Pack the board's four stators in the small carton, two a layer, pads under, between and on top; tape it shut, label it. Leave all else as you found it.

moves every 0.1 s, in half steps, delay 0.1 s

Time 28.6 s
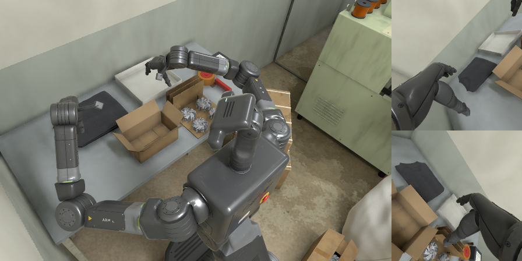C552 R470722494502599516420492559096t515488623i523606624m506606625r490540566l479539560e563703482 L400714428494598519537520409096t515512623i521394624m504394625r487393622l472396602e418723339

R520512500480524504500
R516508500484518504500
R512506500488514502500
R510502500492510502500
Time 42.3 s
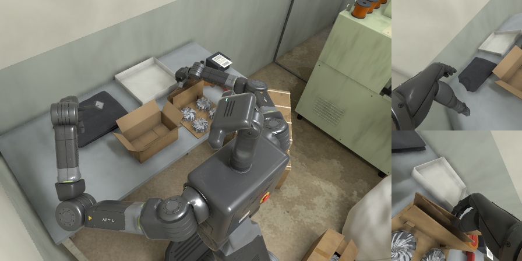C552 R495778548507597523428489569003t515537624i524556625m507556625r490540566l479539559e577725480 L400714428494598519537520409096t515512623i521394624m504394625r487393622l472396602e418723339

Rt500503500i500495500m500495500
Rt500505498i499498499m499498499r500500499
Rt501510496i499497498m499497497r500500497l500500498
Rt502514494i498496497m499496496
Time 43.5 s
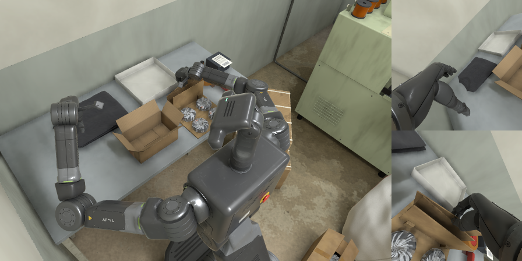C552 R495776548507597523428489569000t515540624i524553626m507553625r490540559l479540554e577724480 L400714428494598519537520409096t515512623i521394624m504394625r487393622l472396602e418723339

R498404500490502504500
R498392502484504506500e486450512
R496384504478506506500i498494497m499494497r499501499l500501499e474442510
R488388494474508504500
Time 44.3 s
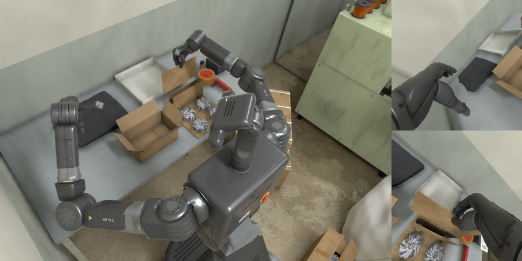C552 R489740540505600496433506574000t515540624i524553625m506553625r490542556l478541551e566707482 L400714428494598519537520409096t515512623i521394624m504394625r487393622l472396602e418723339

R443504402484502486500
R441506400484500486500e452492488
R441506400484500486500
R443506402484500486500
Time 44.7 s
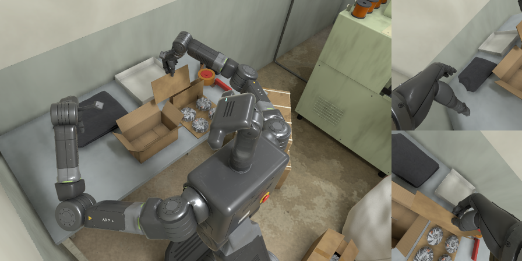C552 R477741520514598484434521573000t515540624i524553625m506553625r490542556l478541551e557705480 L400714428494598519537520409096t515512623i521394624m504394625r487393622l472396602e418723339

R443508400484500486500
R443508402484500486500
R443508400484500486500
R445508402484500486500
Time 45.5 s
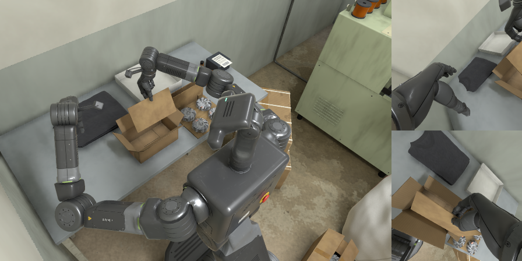C552 R456745482532588465441548565000t515540624i524553625m506553625r490542556l478541551e531705468 L399714428494598519537520409096t515512623i521394624m504394625r487393622l472396602e418723339

R492500480496500498500
hold
hold
hold
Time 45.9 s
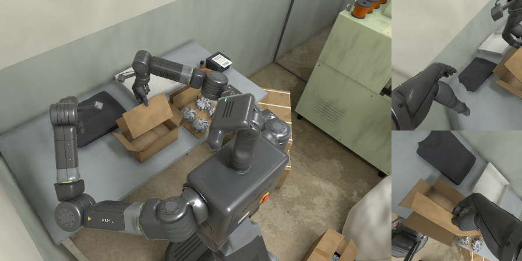C552 R454745477534586463442550564000t515540624i524553625m506553625r490542556l478541551e529704467 L399714428494598519537520409096t515512623i521394624m504394625r487393622l472396602e418723339

hold
hold
hold
R504500500
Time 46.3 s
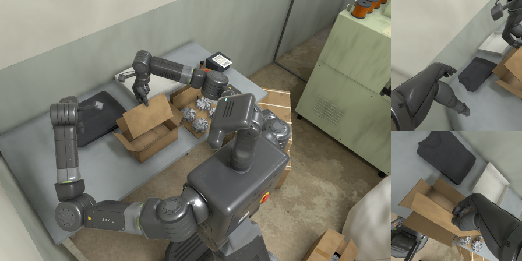C552 R454745477533587463442550564000t515540624i524553625m506553625r490542556l478541551e529705467 L399714428494598520537520409096t515512623i521394624m504394625r487393622l472396602e418723339

hold
hold
hold
R506522502500498500500
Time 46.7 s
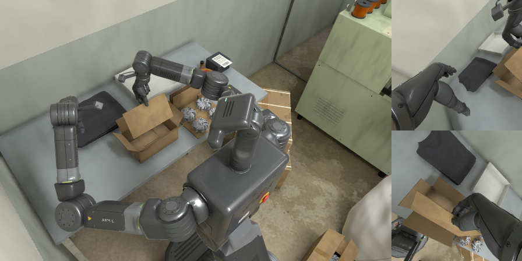C552 R454745478533587463442550564000t515540624i524553625m506553625r490542556l478541551e529705467 L399714428494598519537520409096t515512623i521394624m504394625r487393622l472396602e418723339

R508550502502498498500
R510576500502498498500
R508584500502498500500
R510588498500498500500
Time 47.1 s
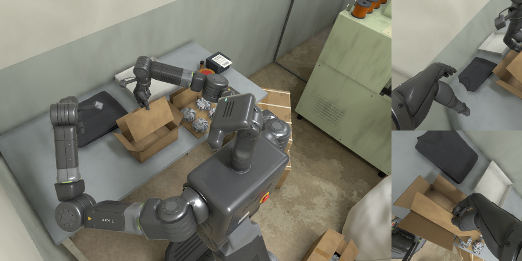C552 R455756478535587464442550564000t515540624i524553625m506553625r490542556l478541551e530712467 L399714428494598519537520409096t515512623i521394624m504394625r487393622l472396602e418723339

R508584496
R508584494
R508582494
R508572494e504532494
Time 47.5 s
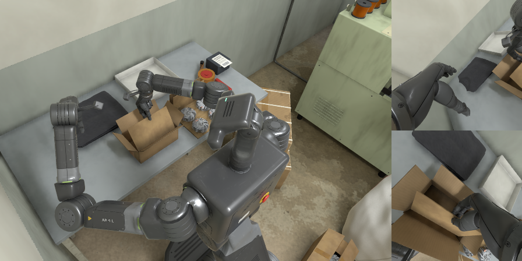C552 R456774477535586464441550563000t515540624i524553625m506553625r490542556l478541551e532721466 L399714428494598519537520409096t515512623i521394624m504394625r487393622l472396602e418723339

R508562494e502526494
R508548496e502520494
R508536496t501509497i499496499m500495498
R506520496t500503499i500498499m500498499
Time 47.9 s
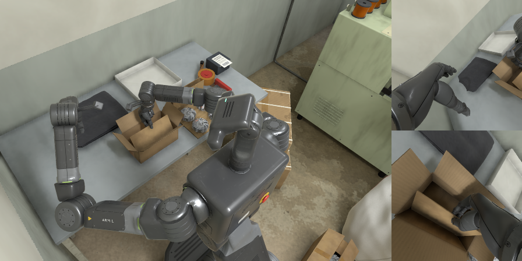C552 R457786476535586464441550563000t515540624i524553625m506553625r490542556l478541551e532725465 L399714428494598520537520409096t515512623i521394624m504394625r487393622l472396602e418723339

Rt500499500i500501500m500501500
Rt500499500
Rt500498500i500502500m500502500
Rt500498500i500502500m500503500
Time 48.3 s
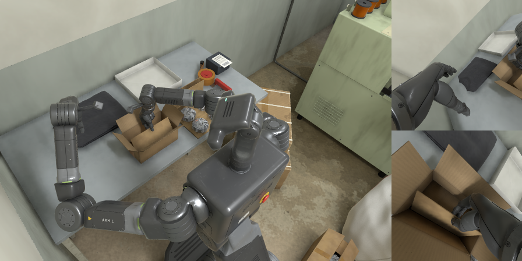C552 R457788476535586464441550563002t515538625i524555625m506555626r490542556l478541551e533726465 L399714428494598519537520409096t515512623i521394624m504394625r487393622l472396602e418723339

Rt500495500i500506500m500506500r500499501l500499501
Rt500492500i500508500m500508500r500497503l500499504
Rr500499506l500499503
Rt500496500m500504500r500499505l501499506
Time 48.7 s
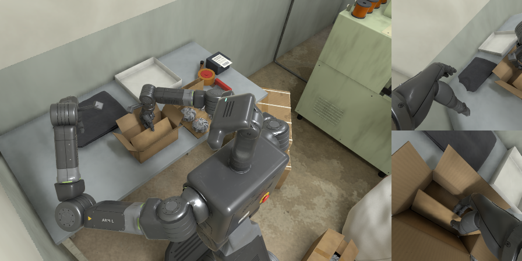C552 R457788476535586464441550564017t515531624i524563625m506563625r490540560l478540554e533726465 L399714428494598519537520409096t515512623i521394624m504394625r487393622l472396602e418723339

hold
Rr500500502l501499504
R502498500t500498500i500502500m500502500r500500502
R502500502504500504500t500493500i500508500m500507500r500500502
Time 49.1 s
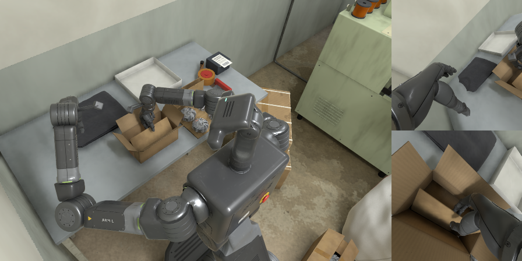C552 R457788476535586464441550564021t515529624i524564625m506565625r490540564l479539559e533726465 L399714428494598519537520409096t515512623i521394624m504394625r487393622l472396602e418723339

R500504502510502510500t500490500i500510500m500510500r500500502
R500508502512502514500
R500508502514502516500
R502508504512502514500m500501500
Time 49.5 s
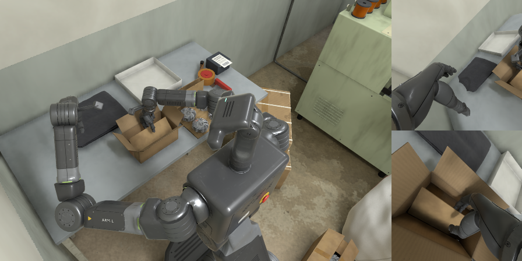C552 R456789477528591471438540568040t515520624i524574625m507574625r490540566l479539559e537728467 L399714428494598519537520409096t515512623i521394624m504394625r487393622l472396602e418723339

R502506502510502510500
hold
hold
hold
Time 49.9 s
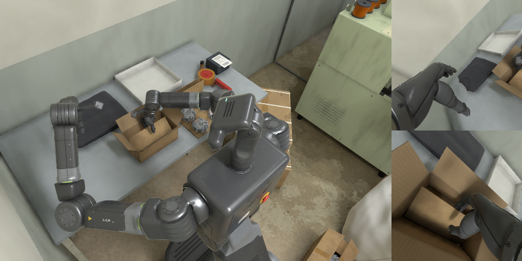C552 R456790477523594475437535570040t515519624i524574625m507574625r490540566l479539559e539729468 L399714428494598519537520409096t515512623i521394624m504394625r487393622l472396602e418723339

R502466500
R504432500t500498500i500502500m500503500
R512400504500496502500t500492500i500508500m500508500
R530394508502492504500t500487500i500513500m500513500e534454532
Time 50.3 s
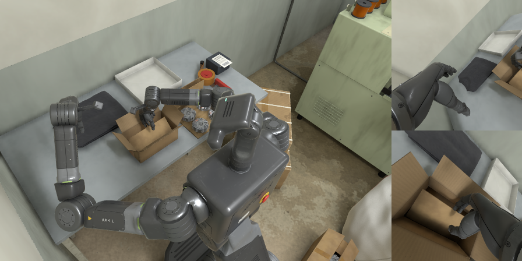C552 R456780478523594475437534569046t515517624i524577625m507578626r490540566l479539559e541725470 L399714428495598519537520409096t515512623i521394624m504394625r487393622l472396602e418723339

R560416520504482508500t500483500i500516500m500516500e570466541
R592446529506472512500t500482500i500515500m500517500e610484545
R612476535506466514500t500482499i500514501m500517500e636500539
R618490537506464516500t501487498i500510499m500513499
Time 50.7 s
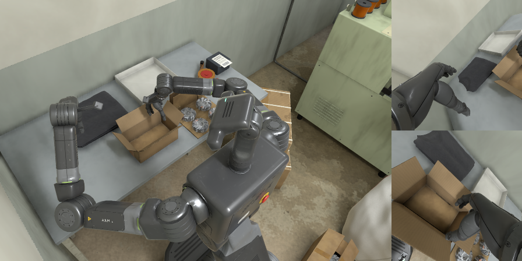C552 R471767483519596482424526559089t515494625i524597626m507599626r490540566l479539559e560721479 L399714428495598520537520409096t515512623i521394624m504394625r487393622l472396602e418723339

R620498537508464516500
R618498537508464516500i500505499
R616498537508464516500
R616498537506464514500
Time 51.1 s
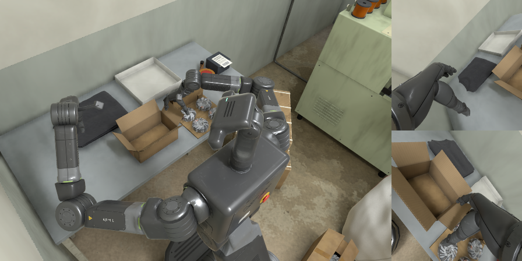C552 R494767492511599492409514539096t515488623i524606624m507606625r490540566l479539559e590721480 L400714428494598519537520409096t515512623i521394624m504394625r487393622l472396602e418723339

R616504537506464514500
R612514535508464514500
R596544531506470514500
R572572523506478510500
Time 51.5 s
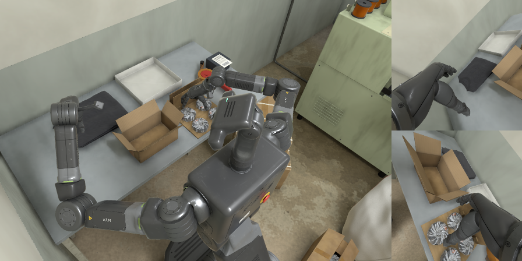C552 R516771499502600499401503517096t516487623i524606624m507606625r490540566l479539559e612718474 L400714428494598519537520409096t515512623i521394624m504394625r487393622l472396602e418723339

R542600512502486506500e522514486
R518608504
R504596498
R500574498
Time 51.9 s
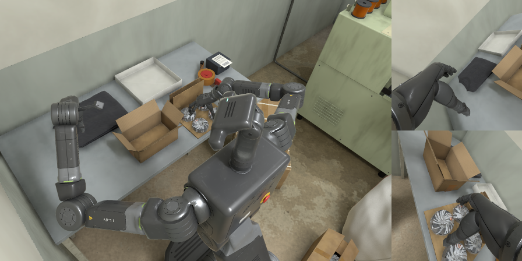C552 R521791501500600499401500511096t516487623i524606624m507606625r490540566l479539559e614722472 L400714428494598519537520409096t515512623i521394624m504394625r487393622l472396602e418723339

R500538498
hold
R500498498502500500500
hold
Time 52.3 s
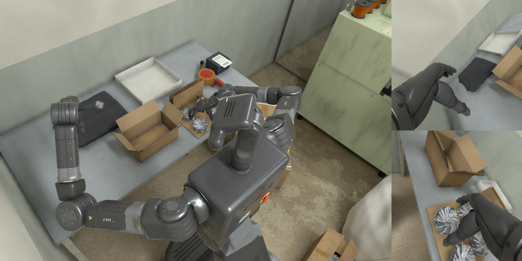C552 R521797501500600500401500511096t516487623i524606624m507606625r490540566l479539559e613724472 L400714428494598519537520409096t515512623i521394624m504394625r487393622l472396602e418723339

hold
hold
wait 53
R500510498
R500524498
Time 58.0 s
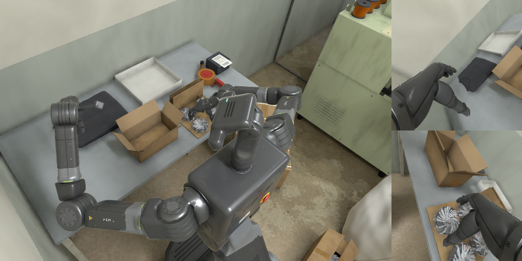C552 R521797501500600500401500511096t516487623i524606624m507606625r490540566l479539559e613725472 L400714428494598519537520409096t515512623i521394624m504394625r487393622l472396602e418723339

R500534498
R500534500
R500530500
R502528500
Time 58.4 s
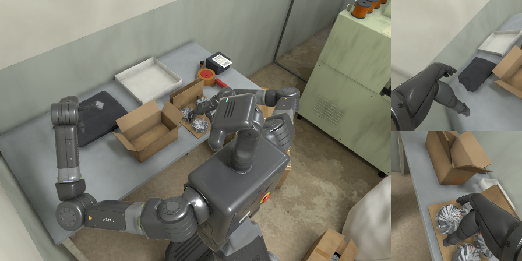C552 R521804502500600500401500511096t516487623i524606624m507606625r490540566l479539559e611728472 L400714428494598519537520409096t515512623i521394624m504394625r487393622l472396602e418723339

R502516498
hold
R500498498
Rt499508501i500495501m500496500
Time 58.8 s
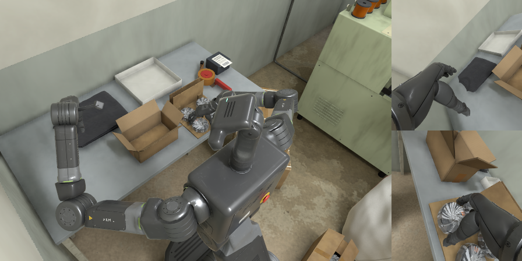C552 R521807502500600500401500511096t516487623i524606624m507606625r490540566l479539559e611729471 L400714428494598519537520409096t515512623i521394624m504394625r487393622l472396602e418723339

Rt499510501i500492501m500494500
Rt500509501m500494500
Rt500507500i500499500m500494500
Rt500502500m500494500
Rt500503501i500498501m500498501
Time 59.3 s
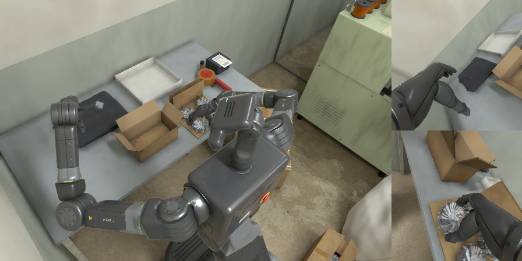C552 R521807502500600500401500511087t515498624i524600625m507600625r490540566l479539559e610729471 L400714428494598519537520409096t515512623i521394624m504394625r487393622l472396602e418723339

Rt500510501i499493501m500495501r500500499l500500499
Rt500520501i499490501m500491500r500500497l500500497
Rt501524500i499489501m500489500l501500497
Rr500500497
Rt501523500i499489501m500488500r500500497l501501497
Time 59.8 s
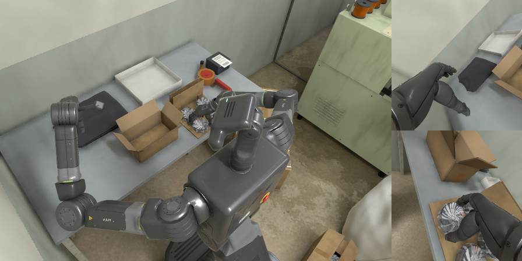C552 R521807502500600500401500511084t515500624i524598625m507599625r490540562l479539557e610729471 L400714428494598519537520409096t515512623i521394624m504394625r487393622l472396602e418723339

hold
Rr500500497l500500498
Rr500501497l500500498
hold
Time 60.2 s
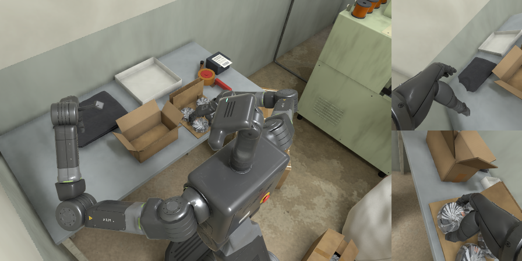C552 R521807502500600500401500511084t515499624i524598625m507599625r490540559l479540554e610729471 L400714428494598519537520409096t515512623i521394624m504394625r487393622l472396602e418723339

hold
R498496498t500523500r500501498l500501499
hold
hold
Rr499501499l500501499
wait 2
R500464498
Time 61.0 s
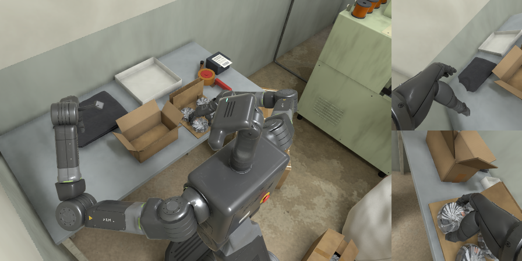C552 R521807502500600500401500511084t515500624i524598625m507599625r490542556l478542551e610729471 L400714428494598519537520409096t515512623i521394624m504394625r487393622l472396602e418723339

R500432498
R500396500
R500384496
R498374498e518452504
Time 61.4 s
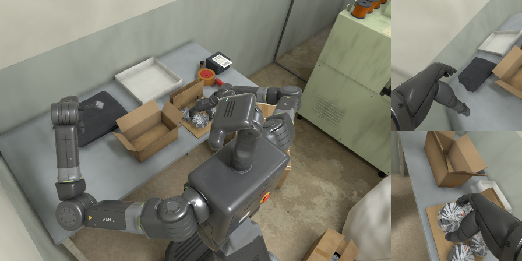C552 R521790502500600500401500511084t515499624i524598625m507599625r490542556l478542551e614722472 L400714428494598519537520409096t515512623i521394624m504394625r487393622l472396602e418723339

R494378494e510454506
R472392482
R446414468
R418444455
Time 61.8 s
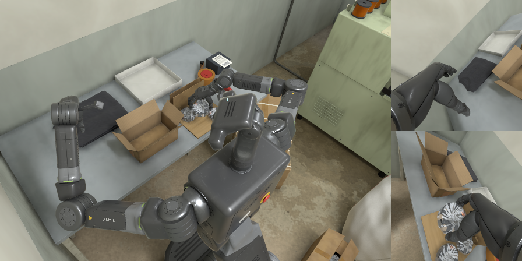C552 R516769499500600500401500511084t515499624i524598625m507599625r490542556l478542551e613716474 L400714428494598519537520409096t515512623i521394624m504394625r487393622l472396602e418723339

R402472447
R394490441
R396494443
R398498441
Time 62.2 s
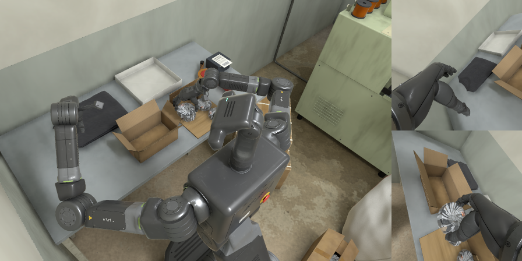C552 R496766488500600500401500511084t515499624i524598625m507599625r490542556l478542551e597721478 L399714428494598519537520409096t515512623i521394624m504394625r487393622l472396602e418723339

R396496441
R396496441e396514509
R396496441e394510503
R396496441e392508495
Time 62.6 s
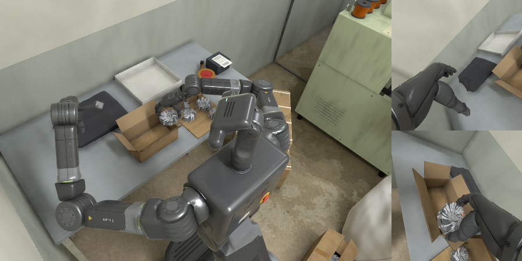C552 R475766477500600500401500511084t515499624i524598625m507599625r490542556l478542551e577724480 L400714428494598519537520409096t515512623i521394624m504394625r487393622l472396602e418723339

R396496443e392510487
R400496445e394506481
R406502447i500488502m499488500r500501500e400506477
R432516459
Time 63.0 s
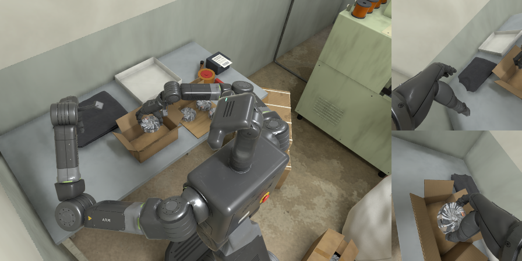C552 R454767465501600500401501510084t515500624i524598625m506599625r490542556l478542551e556726476 L399714428494598519537520409096t515512623i521394624m504394625r487393622l472396602e418723339

R462532476
R488526492
R500510498
hold
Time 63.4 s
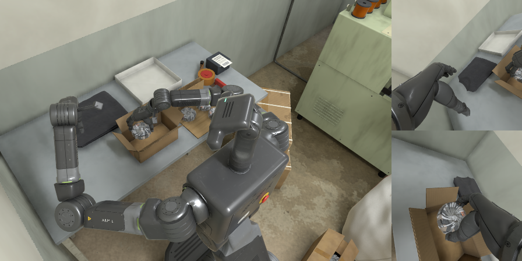C552 R449772462500600500401500511083t515500624i525598625m505598625r490543556l478542551e551728474 L399714428494598519537520409096t515512623i521394624m504394625r487393622l472396602e418723339

hold
hold
hold
hold
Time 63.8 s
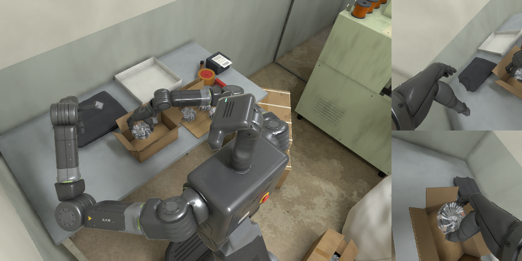C552 R449772462500600500401500511083t515500624i525598625m505598625r490543556l478542551e551728474 L399714428494598519537520409096t515512623i521394624m504394625r487393622l472396602e418723339

R506496502
hold
hold
Ri498488501m501489500
hold
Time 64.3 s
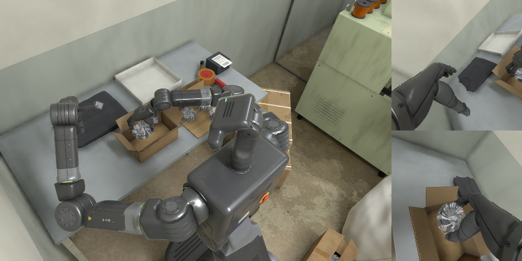C552 R449772462500600500401500511083t514500624i525598625m505598625r490543556l478542551e551728474 L399714428494598519537520409096t515512623i521394624m504394625r487393622l472396602e418723339

hold
R502524500
R502554500
R502580500
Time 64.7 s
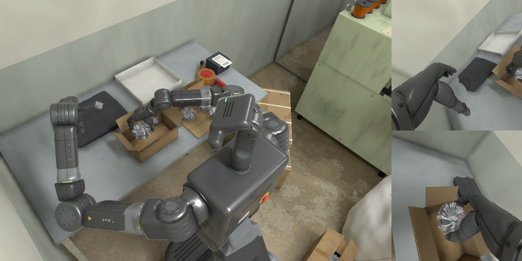C552 R449775462500600500401500511083t514500624i525597625m506598625r490543556l478542551e551731473 L399714428494598519537520409096t515512623i521394624m504394625r487393622l472396602e418723339

R500584502
R500588500
R502586500e494534480
R502576500e494528482
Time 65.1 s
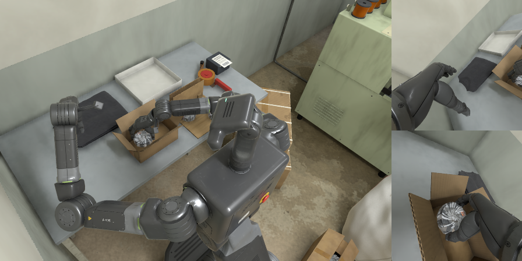C552 R449793463500600500401500511083t514500624i525597625m506598625r490543556l478542551e551739469 L399714428494598519537520409096t515512623i521394624m504394625r487393622l472396602e418723339

R502558500e494522484
R502540498t502522500i497488502m502489500e494518488
R504528500t501517501i498491502m501492500
R502514500t500506500i499497500m500497500
